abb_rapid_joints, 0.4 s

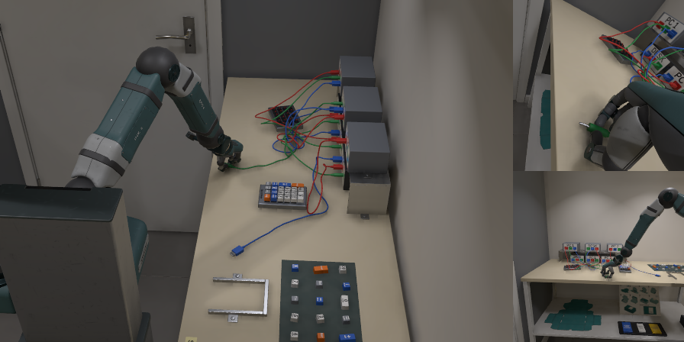R joints 27 49 104 -11 15, 606 -249 -5, 11 12 -99, 78 -62 1, 0, tips 17 34 106, 19 55 107, 6 44 65. Torso joints 665. Base. Camera -987 -426 1184, 80 5 -60, 6 -100 0
MoveAbsJ [26.7,48.7,103.8,-11.2,14.8], vmax, fine, tool0;
g_MoveTo 0.0;
Set_thumb [16.7,34.2,105.7];
Set_index [19.3,54.9,107.4];
Set_middle [6.5,43.6,65.1];
Set_torso [664.8];
Set_base [0.0,0.0,0.0];

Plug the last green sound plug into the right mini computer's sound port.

MoveAbsJ [27.4,50.3,109.7,-26.9,42.6], vmax, fine, tool0;
Set_thumb [18.3,35.3,105.3];
Set_index [19.2,52.1,106.0];
Set_middle [6.4,43.6,65.0];
